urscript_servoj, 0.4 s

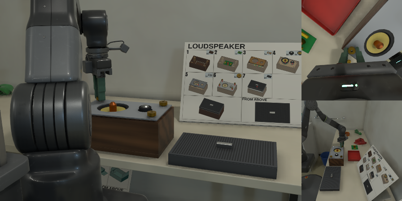R joints -27 36 88 0 56 69, 522 159 124, 0 0 -100, -68 -73 0, 23. Torso joints 411. Base. Camera -392 -328 381, 91 32 -26, 32 -95 -1
servoj([-0.4658, 0.6244, 1.5348, -0.0011, 0.9807, 1.2118])
rq_move(202)
set_torso([0.411])
set_base([0.000, 0.000, 0.0000])

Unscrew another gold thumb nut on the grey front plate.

servoj([-0.4654, 0.6252, 1.5351, -0.0004, 0.9801, 0.3172])
rq_move(255)
set_base([0.000, 0.000, 0.0003])
